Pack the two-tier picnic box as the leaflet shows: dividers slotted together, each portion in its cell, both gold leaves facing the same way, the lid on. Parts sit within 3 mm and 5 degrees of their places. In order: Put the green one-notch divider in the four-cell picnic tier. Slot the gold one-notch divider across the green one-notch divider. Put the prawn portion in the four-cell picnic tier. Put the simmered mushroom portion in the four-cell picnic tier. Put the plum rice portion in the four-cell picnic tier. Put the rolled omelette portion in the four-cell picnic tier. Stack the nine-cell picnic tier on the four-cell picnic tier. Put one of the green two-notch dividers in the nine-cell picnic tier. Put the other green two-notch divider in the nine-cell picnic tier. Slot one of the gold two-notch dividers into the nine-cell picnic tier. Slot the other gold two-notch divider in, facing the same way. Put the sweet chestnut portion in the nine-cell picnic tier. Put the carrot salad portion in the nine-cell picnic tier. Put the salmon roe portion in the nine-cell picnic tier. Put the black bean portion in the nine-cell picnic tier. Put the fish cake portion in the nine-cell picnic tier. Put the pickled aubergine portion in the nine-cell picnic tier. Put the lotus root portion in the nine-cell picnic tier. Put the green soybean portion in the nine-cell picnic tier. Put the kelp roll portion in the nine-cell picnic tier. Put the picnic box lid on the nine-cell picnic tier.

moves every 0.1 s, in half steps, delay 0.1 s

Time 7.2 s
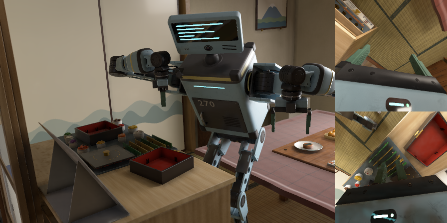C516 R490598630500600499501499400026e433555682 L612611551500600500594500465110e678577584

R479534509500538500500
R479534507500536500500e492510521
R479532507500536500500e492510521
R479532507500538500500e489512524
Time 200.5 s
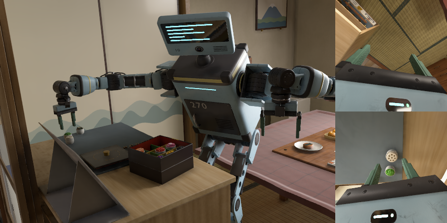C516 R360630671501600500426501433059e418581721 L600611543500600500593500464110e666577574

hold
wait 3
R500510500
R500524500
R498542499
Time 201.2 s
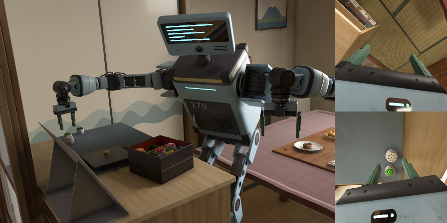C516 R360630671500600500425500433059e418581721 L600611543500600500593500464110e666577574

R498554499e502508501
R499554498
R498544499
R500532500
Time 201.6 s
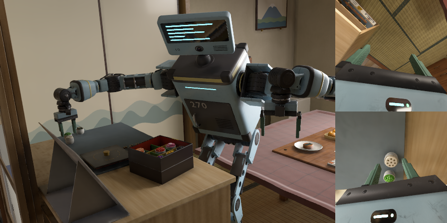C516 R359642671500600500426501433059e418583721 L600611543500600500593500464110e666577575

R500520500
hold
hold
R500500500498500499481
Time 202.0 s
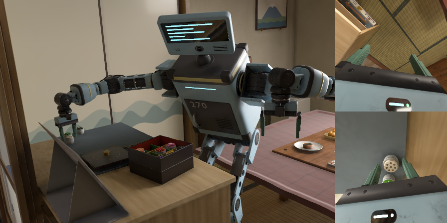C516 R359646671500600500425501433059e418584720 L600611543500600500593500464110e666577575

R500500500
hold
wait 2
R501500498500500500496
hold
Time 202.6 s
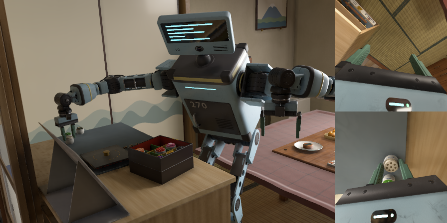C516 R359646671501600500425500433043e418584721 L600611543500600500593500464110e666577575

hold
hold
R500486500
R500468500
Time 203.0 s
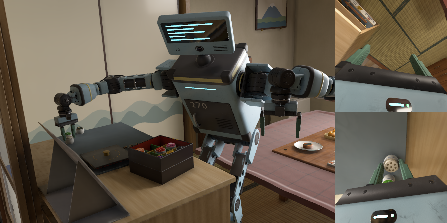C516 R359645671501600500425500433043e418584721 L600611543500600500593500464110e666577575

R500440500
R505420497
R526416482
R549430464502498501500
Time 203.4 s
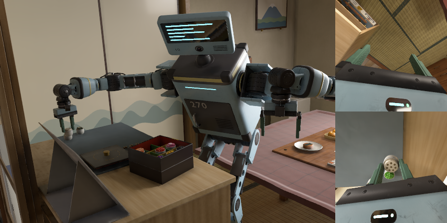C516 R362630669500600499425500433043e418580722 L600611543500600500593500464110e666577575

R570456449
R585480440500498500500
R590492436e500496500
R590494436501498498500e497494489
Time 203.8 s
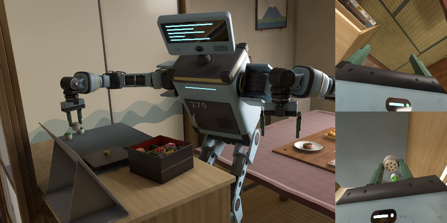C516 R379623657499600500426500432043e419579723 L600611543500600500593500464110e666577575

R591494434
R591494432501498498500
R589494433498498499500
R591494434498498499500
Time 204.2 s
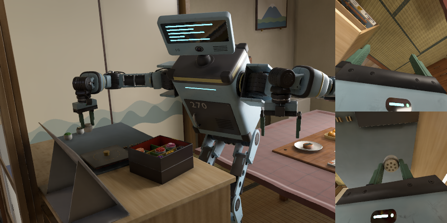C516 R398622643500600500427500431043e417579717 L600611543500600500593500464110e666577574

R590492436
R590492436501498498500e493494442
R588494435500496500500
R589492433
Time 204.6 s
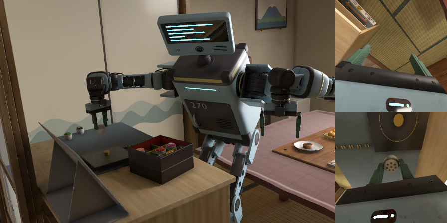C516 R418620629500600500429500430043e416578705 L600611543500600500593500464110e666578574

R588492435
R588492435501498498500
R590492436
R588492435500498500500e515492417
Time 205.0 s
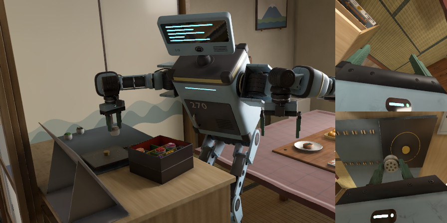C516 R437618614500600500429500429043e417578688 L600611543500600500593500464110e666578574

R588494435e522488413
R589494433498498499500
R588496435
R588498435500498500500
